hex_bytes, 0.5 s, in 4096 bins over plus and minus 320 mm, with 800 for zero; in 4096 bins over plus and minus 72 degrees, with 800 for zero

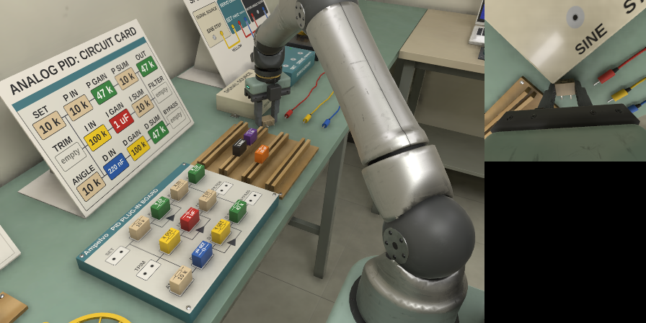R 65 601 1049, 0 100 0, 90 0 43, 36. Camera 587, 0 58 82, 100 0 0

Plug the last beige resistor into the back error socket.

7B979A728800800785FED
